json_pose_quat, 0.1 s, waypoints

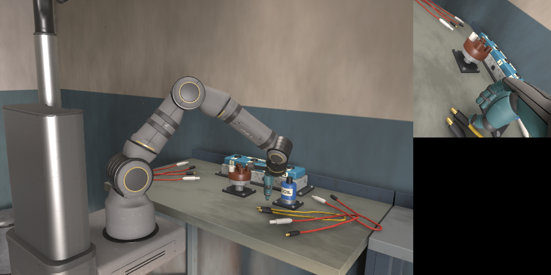R 488 -174 56, 1 8 -100, 86 51 5, 22, tips 13 22 105, 18 56 105, 3 57 105. Base. Camera -480 -706 463, 76 62 -19, 64 -77 1
{"arm": {"position": [0.488, -0.174, 0.056], "rotation": [0.017, -0.492, -0.870, -0.037], "gripper": 0.022, "thumb": [0.013, 0.022, 0.105], "index": [0.018, 0.056, 0.105], "middle": [0.003, 0.057, 0.105]}, "base": [0.000, 0.000, 0.000]}

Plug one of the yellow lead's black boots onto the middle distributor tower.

{"arm": {"position": [0.488, -0.173, 0.054], "rotation": [0.017, -0.496, -0.867, -0.040], "gripper": 0.021, "thumb": [0.012, 0.023, 0.104], "middle": [0.004, 0.057, 0.105]}}
